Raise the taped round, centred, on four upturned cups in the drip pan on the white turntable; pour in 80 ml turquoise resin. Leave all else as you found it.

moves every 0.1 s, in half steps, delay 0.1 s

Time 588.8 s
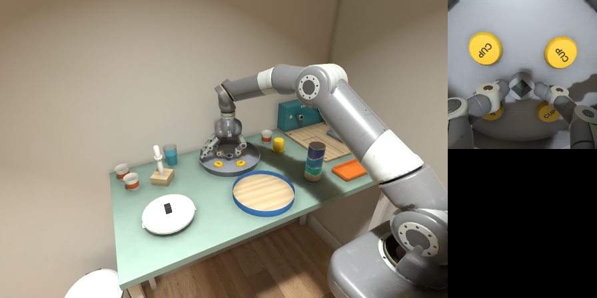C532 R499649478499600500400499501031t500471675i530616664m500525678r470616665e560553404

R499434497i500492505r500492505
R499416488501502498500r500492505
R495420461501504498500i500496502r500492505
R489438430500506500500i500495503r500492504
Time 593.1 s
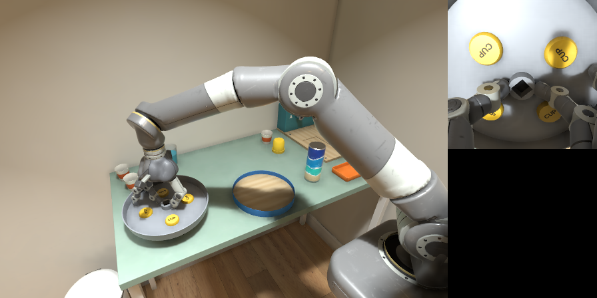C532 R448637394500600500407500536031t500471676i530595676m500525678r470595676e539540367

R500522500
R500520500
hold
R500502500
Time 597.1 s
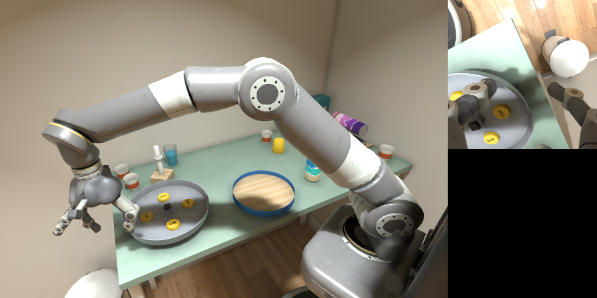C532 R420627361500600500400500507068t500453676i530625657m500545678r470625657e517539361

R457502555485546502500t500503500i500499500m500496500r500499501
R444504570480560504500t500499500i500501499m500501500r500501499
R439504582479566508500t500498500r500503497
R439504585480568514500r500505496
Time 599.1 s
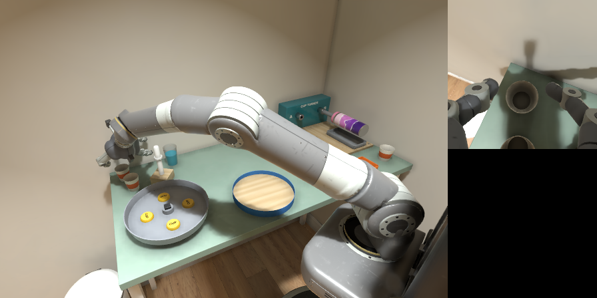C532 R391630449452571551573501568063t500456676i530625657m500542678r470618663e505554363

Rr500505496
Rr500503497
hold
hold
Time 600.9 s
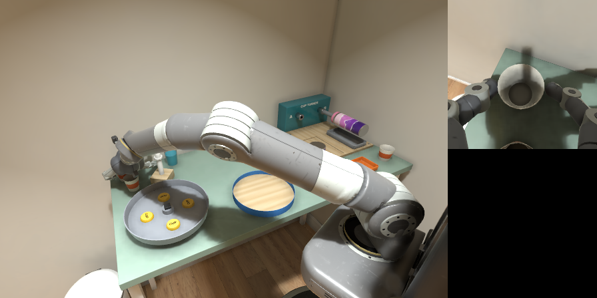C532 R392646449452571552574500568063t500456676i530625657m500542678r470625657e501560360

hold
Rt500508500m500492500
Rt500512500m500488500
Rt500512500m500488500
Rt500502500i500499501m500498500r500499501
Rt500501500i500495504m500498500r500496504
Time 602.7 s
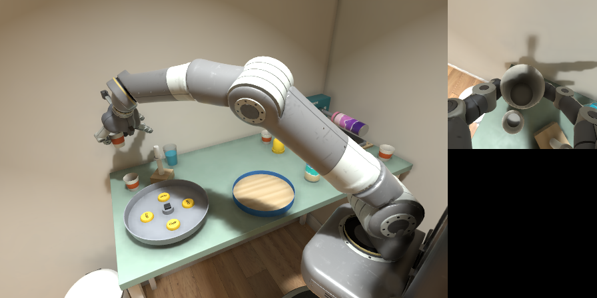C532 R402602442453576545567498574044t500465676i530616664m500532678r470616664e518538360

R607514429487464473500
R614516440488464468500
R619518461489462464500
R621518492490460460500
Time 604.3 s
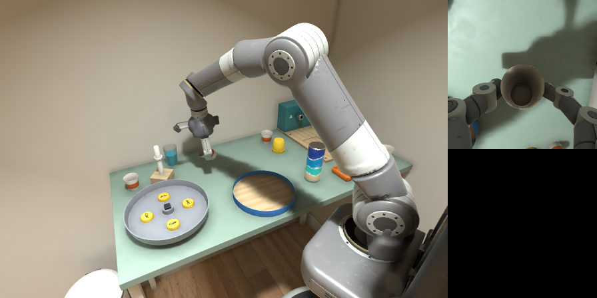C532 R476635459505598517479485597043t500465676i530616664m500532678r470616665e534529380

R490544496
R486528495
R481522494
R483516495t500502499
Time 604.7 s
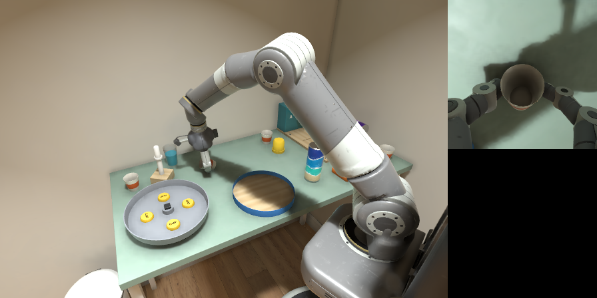C532 R474646459505598517479485596043t500465676i530616664m500531678r470616665e530533381

hold
R498500499t500502499
R500500500
Rm500497500
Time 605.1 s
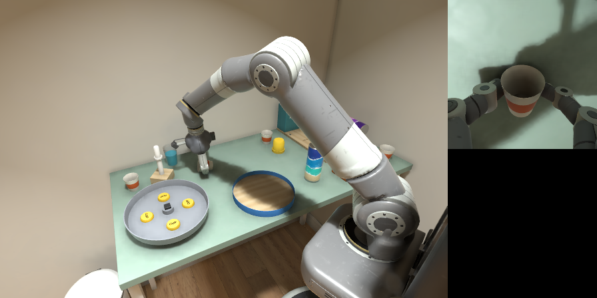C532 R472648458505598517479484596042t500466676i530616664m500531678r470616665e528535382

Rt500501500m500499500
R500498500t500499500m500500499
Rt500498500m500502500
R500496500t500497500m500503500
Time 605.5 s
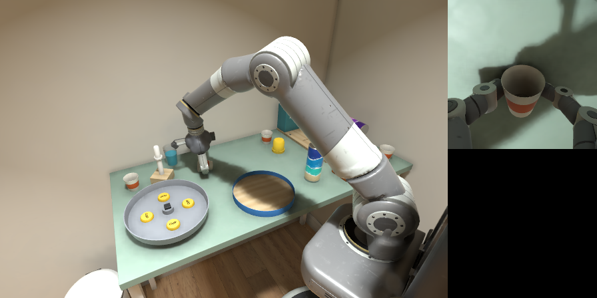C532 R472648458505598517479484596042t500466676i530616664m500531678r470616665e528535382

R503498500498500509500t500496500m500504500
R504500501494496522500t500493500i500502498m500507500r500503498
R509498502492494533500i500506496r500506495
R509500502491494540500i500507494m500505500r500506495
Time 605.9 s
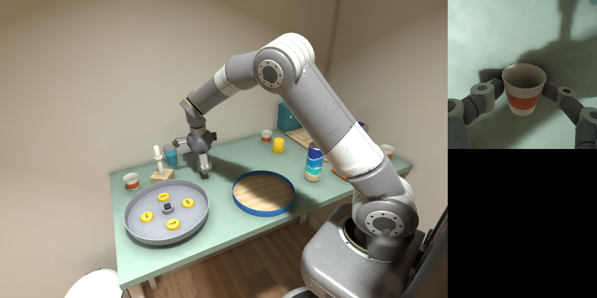C532 R472648458498599515479485596050t500462676i530616664m500536678r470616664e532532383

R509500502490494545500i500506495r500505496e571472531
R509500502490494545500i500504497e564478530
R510502504490494545500i500503498r500504496e557486532
R510502504491494543500r500502498e552494538
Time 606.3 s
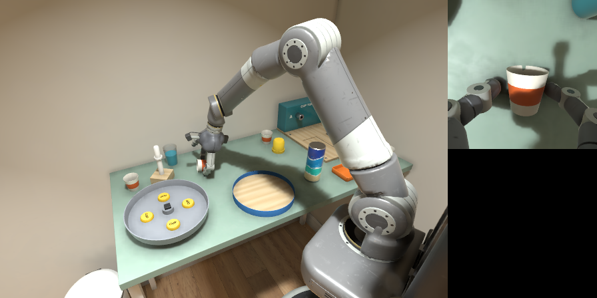C532 R473648458467594508479485596059t500458675i530623658m500540678r470622659e546526389

R512504505491494543500e550502544
R512506505490492545500r500501499
R513506503489492546500
R514508505489494546500t500499501
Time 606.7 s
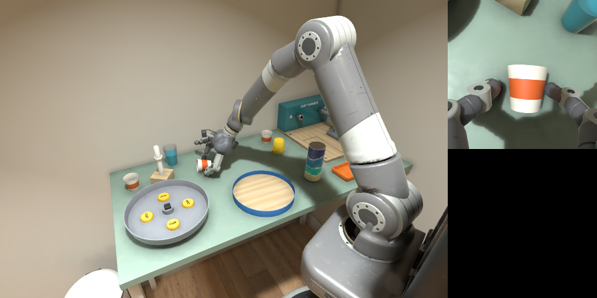C532 R475648459439579499478484596059t500458675i530624658m500540678r470624657e557527398

R512508505490494545500
R509508505491494540500t500498501
R507506504492496533500
R504502501497498519500t500499500
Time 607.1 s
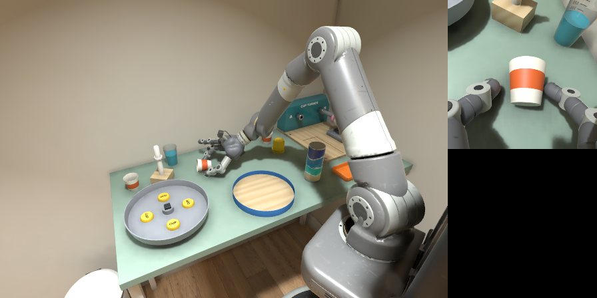C532 R476649459418556491479484596060t500457676i530624658m500540678r470624657e567533413

hold
R500500500
Rt500501500
hold
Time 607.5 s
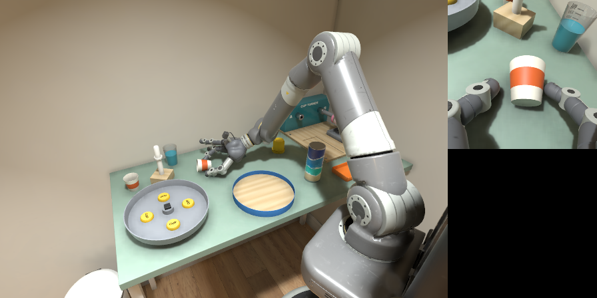C532 R477649459414549489479484596060t500457676i530624658m500540678r470624657e569536417

hold
R500500506
R501500514
R502500513
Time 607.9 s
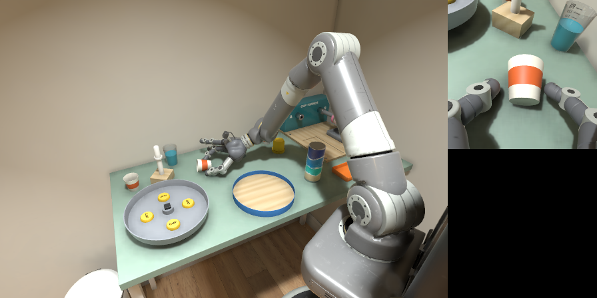C532 R477649460414549490479484597060t500457676i530624658m500540678r470624657e569537417

hold
hold
hold
Rt500507500m500494501
Rt500513500m500489501
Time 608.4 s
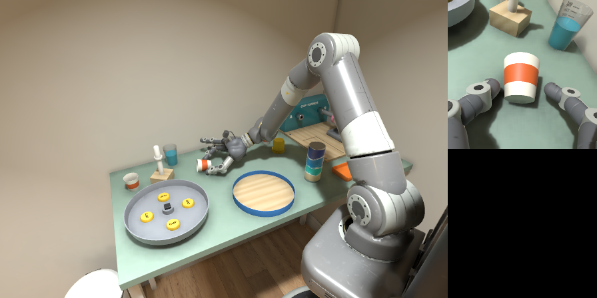C532 R477649462414549489479484597059t500457676i530624658m500540678r470624657e569537418

Rm500488500
Rt500503499m500497499r500499501
Rt500503499i500499501m500497499r500496503
Rt500503499i500497502m500496499r500494505
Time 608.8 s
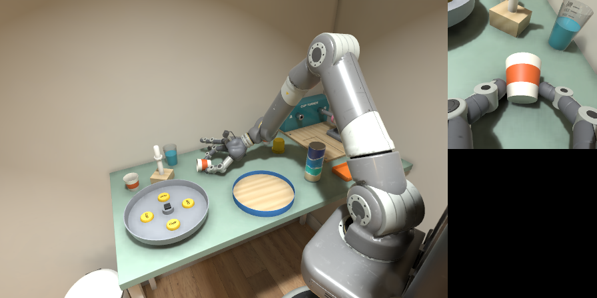C532 R477649462414549489479484597042t500467676i530624658m500532678r470624657e569537418

R500492500i500497503r500494505
R500468500r500496504
R502444489500496494500i500496503r500497503
R510422464503492481500i500497502
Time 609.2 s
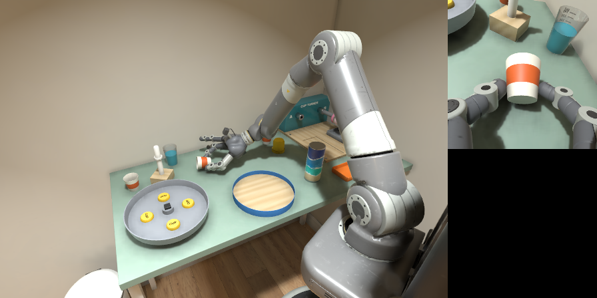C532 R477645461414550489479484596040t500468676i530621661m500531678r470618662e569535416

R517420432506486466500r500501499
R525436402511478451500i500498502
R525458389515474444500
R523470392519474445500r500499500
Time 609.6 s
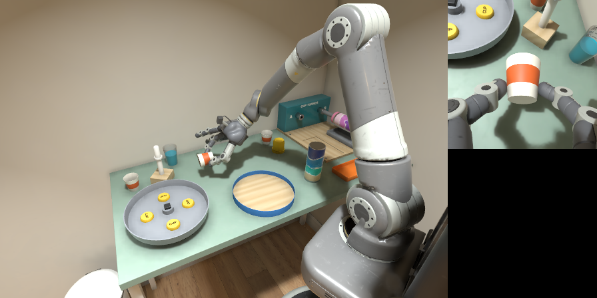C532 R482630445433572484463487592039t500468676i530618663m500531678r470618663e569521393

R515474398521474446500i500502498r500498501
R499476411524474449500r500497502
R482476423527474452500
R466478433528474453500i500499501
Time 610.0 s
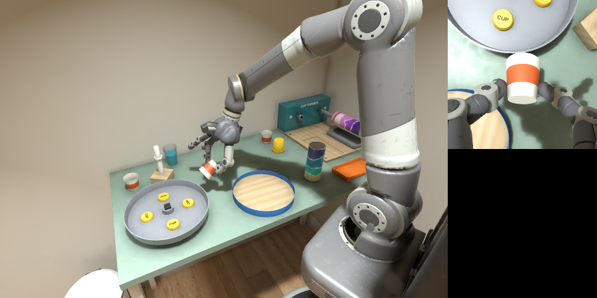C532 R485625424468594489442490581039t500468676i530618663m500530678r470616664e569513372

R447478445531474453500
R430480455534472455500
R407480463538470456500i500500499
R392480472543470458500
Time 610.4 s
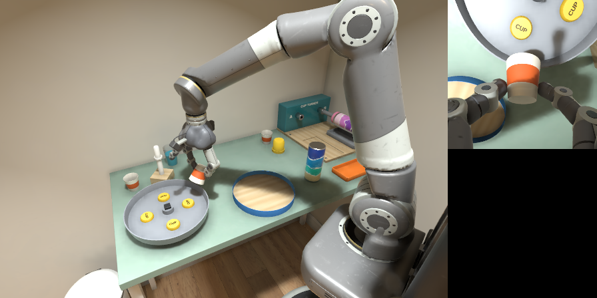C532 R473620413501600509425494566039t500468676i530617664m500530678r470615664e560515369

R382484476546470460500i500501499
R381490481546470466500i500499501
R394518484544472472500
R414550486538476478500
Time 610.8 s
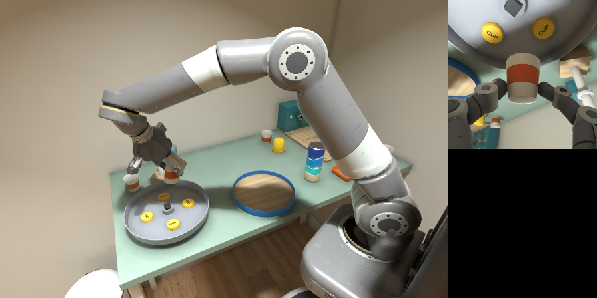C532 R449616410521588543412498547039t500468676i530617663m500530678r470615664e532528368

R450564490523484486500
R483560495
R499538502
hold
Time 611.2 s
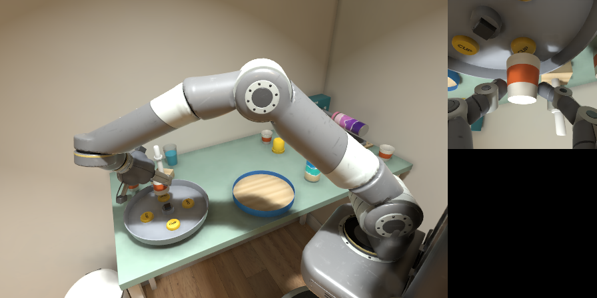C532 R440628409524579557408500539039t500468676i530616664m500530678r470615664e516540363

hold
hold
R502514501
R500530500499500502500
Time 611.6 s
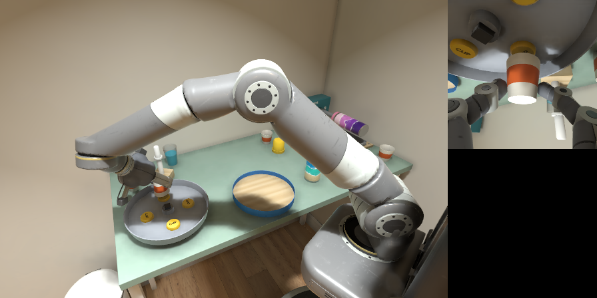C532 R440629409524579557408500539039t500468676i530616664m500530678r470615664e516540363

R500534500
R501528498
R501518498
hold
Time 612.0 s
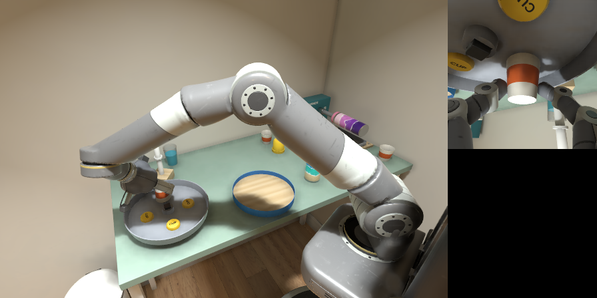C532 R440636409523579556408500539039t500468676i530616664m500530678r470615664e515542363

hold
R500500500m500498500
R500498500t500501500m500499500
Rt500499500m500501500
R500494500t500497500m500502500
R499474502t500496500m500504500
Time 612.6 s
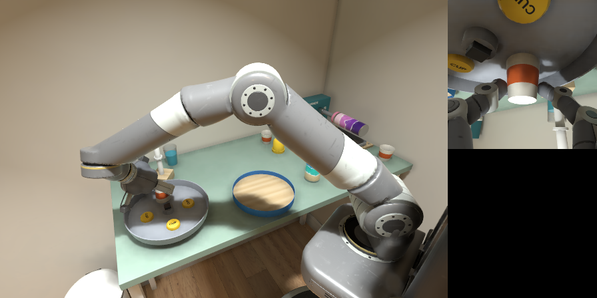C532 R440636409523579556408500539039t500468676i530616664m500530678r470615664e514542363

R493452505502498501500t500495500m500505500
R469444520503488500500t500489500i500504497m500510500r500505497
R442450539505478497500i500506495r500507495
R419482556510470495500i500507494r500507494
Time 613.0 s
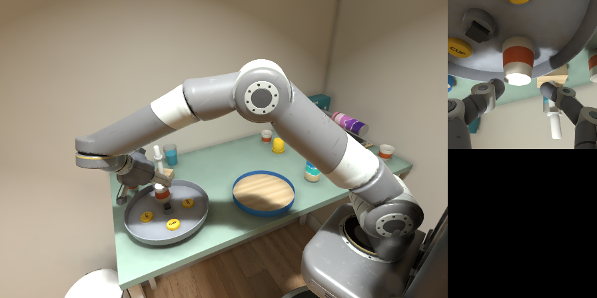C532 R437627410521579558406499535050t500462676i530616664m500536678r470616664e516541363

R404512564513466498500i500505495m500503500r500504496
R401526564511464499500i500504497r500503497
R408526563510466501500r500503497
R428520549510472501500r500503497
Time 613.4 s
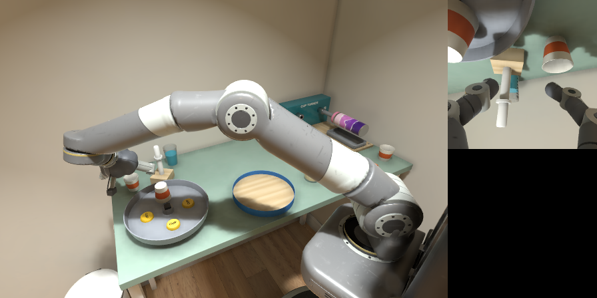C532 R417627424508574567401501512063t500456676i530624658m500542678r470620661e507552366

R448516534507480501500r500503497
R473508519503488503500r500503497
Rr500506495
hold
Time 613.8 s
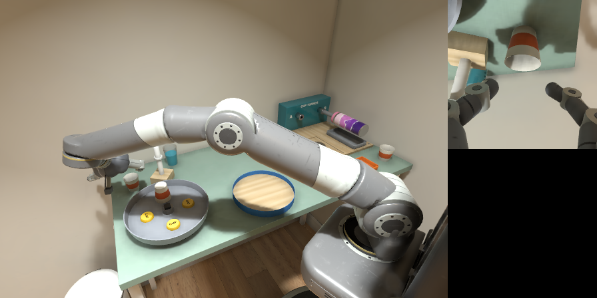C532 R405631432498571570400501497063t500455676i530625657m500542678r470618662e502561368

Rr500505496
R500504500r500503497
R502518501
R502536501
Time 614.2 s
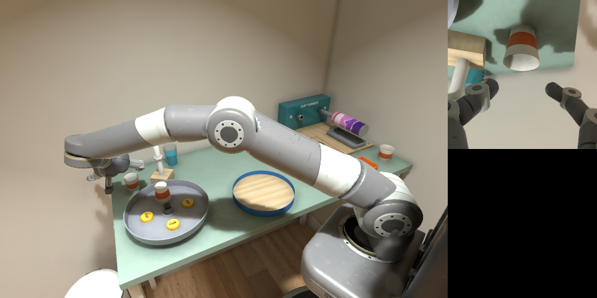C532 R405631432497571570400500496063t500455676i530625657m500542678r470623658e502560368

R502548501
R502552501
R503548500
R500540500e493514508
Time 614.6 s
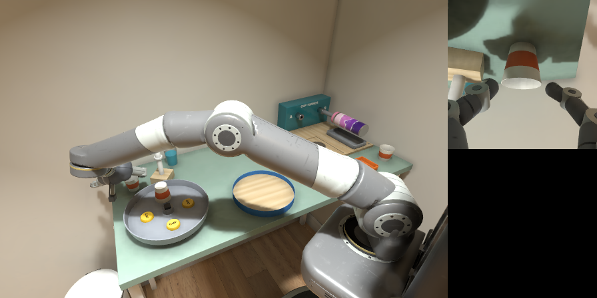C532 R405640432497571570400500496063t500455676i530625657m500542678r470625657e501563369

R500520500e496508507
R500508500e500502503
hold
hold
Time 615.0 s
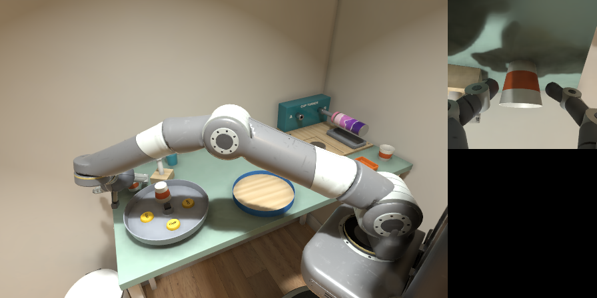C532 R405646432497571570400500496063t500455676i530625657m500542678r470625657e500565370

Rt500504500m500496500
Rt500512500m500488500
Rt500512500m500488500
R502500501503500500500t500501500m500499500
Rt500503499i500498502m500497499r500497503
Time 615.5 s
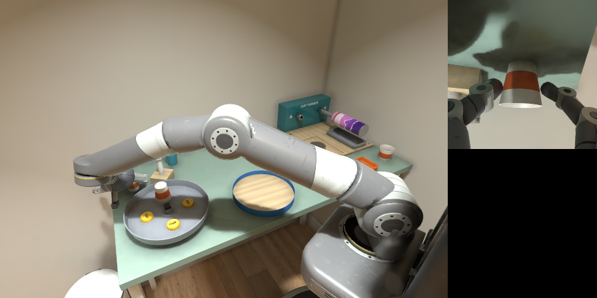C532 R405646432497571570400500496047t500463676i530625657m500533678r470625657e500565370

R500500500500500500500i500497503m500496499r500494505
R500494500i500496503r500494505
R501476498i500497503m500497500
R501450498i500498502r500497503
